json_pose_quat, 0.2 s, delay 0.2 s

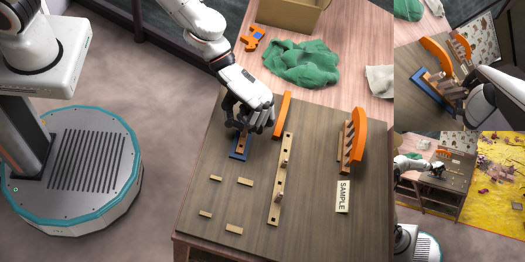R 692 -226 68, -1 -48 -88, 95 -28 14, 0, tips 24 51 153, 27 79 156, 9 64 90, -14 61 80, -32 59 73. Base. Camera 554 -720 838, 1 54 -84, 100 6 5
{"arm": {"position": [0.692, -0.226, 0.068], "rotation": [0.196, 0.785, 0.569, -0.149], "gripper": 0.000, "thumb": [0.024, 0.051, 0.153], "index": [0.027, 0.079, 0.156], "middle": [0.009, 0.064, 0.090], "ring": [-0.014, 0.061, 0.080], "little": [-0.032, 0.059, 0.073]}, "base": [0.000, 0.000, 0.000]}

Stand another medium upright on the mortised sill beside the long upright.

{"arm": {"position": [0.690, -0.229, 0.049], "rotation": [0.193, 0.784, 0.569, -0.155], "thumb": [0.027, 0.064, 0.148], "index": [0.029, 0.065, 0.149], "middle": [0.009, 0.064, 0.089], "ring": [-0.015, 0.061, 0.080], "little": [-0.031, 0.059, 0.073]}}
